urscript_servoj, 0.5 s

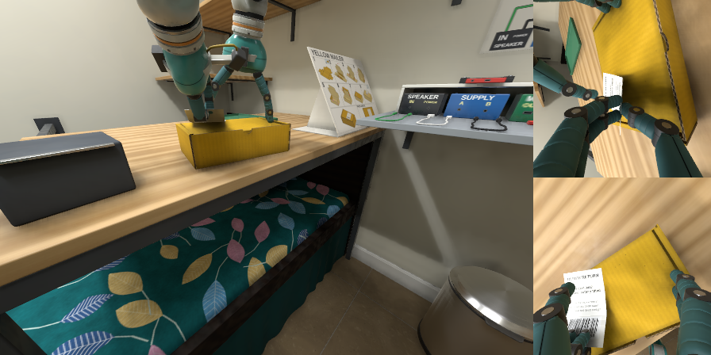R joints 112 18 -60 42 -104 81 -46, 673 67 935, 24 19 -95, 7 -98 -18, 126, tips 0 -75 145, 12 74 147, -12 78 145. L joints 136 53 -118 118 -130 67 -62, 590 127 940, 74 12 -66, -66 -11 -75, 0, tips 0 5 145, 12 -8 146, -12 -7 146. Torso joints 414. Base. Head 0 25. Camera 191 0 977, 91 0 -42, 0 -100 0
servoj([1.9512, 0.3086, -1.0446, 0.7307, -1.8177, 1.4056, -0.8064]) # right
rq_move(0) # right
set_thumb([0.000, -0.075, 0.145]) # right
set_index([0.012, 0.074, 0.147]) # right
set_middle([-0.012, 0.078, 0.145]) # right
servoj([2.3704, 0.9260, -2.0533, 2.0609, -2.2616, 1.1691, -1.0751]) # left
rq_move(255) # left
set_thumb([0.000, 0.005, 0.145]) # left
set_index([0.012, -0.008, 0.146]) # left
set_middle([-0.012, -0.007, 0.146]) # left
set_torso([0.414])
set_base([0.000, 0.000, 0.0000])
set_head([0.0009, 0.4370])

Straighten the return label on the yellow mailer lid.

servoj([1.9165, 0.3450, -1.0080, 0.7795, -1.7852, 1.3782, -0.7672]) # right
rq_move(20) # right
set_index([0.012, 0.073, 0.147]) # right
set_middle([-0.012, 0.056, 0.152]) # right
servoj([2.4392, 0.9562, -2.0498, 2.0137, -2.1233, 1.1110, -1.1957]) # left
set_thumb([0.000, -0.007, 0.139]) # left
set_index([0.012, 0.002, 0.142]) # left
set_middle([-0.012, 0.002, 0.141]) # left
set_base([0.000, 0.000, -0.0004])
